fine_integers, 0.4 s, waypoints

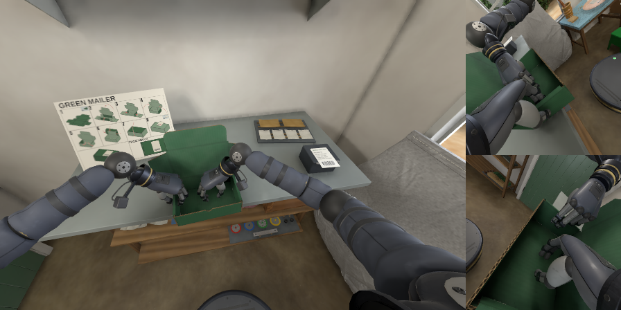R 485 6 857, 1 1 -100, -5 100 1, 30, tips 15 27 123, 23 72 125, 6 73 125, -10 41 65, -22 39 59. L 461 137 891, 1 2 -100, 1 100 2, 3, tips 17 -38 123, 22 -57 124, 6 -56 122, -10 -43 56, -22 -42 51. Base. Camera 126 -13 1428, 70 -11 -70, -16 -99 0
48495,598,85707,-719,31307,100,3043,1509,2694,12348,2329,7218,12504,620,7256,12510,-950,4071,6465,-2168,3895,5881,46123,13718,89057,233,31310,257,318,1696,-3844,12330,2186,-5722,12368,610,-5603,12246,-997,-4298,5613,-2195,-4231,5093,0,0,0

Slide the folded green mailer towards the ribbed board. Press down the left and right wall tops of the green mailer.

48577,290,84661,-741,31397,-37,3911,1516,1996,12448,2369,7374,12536,631,7390,12559,-951,4072,6469,-2143,3896,5845,46200,13827,87279,316,31395,898,0,1950,-6690,10909,2079,-4457,11854,512,-4727,11766,-1011,-4287,5600,-2142,-4190,5116,-4,1,-4
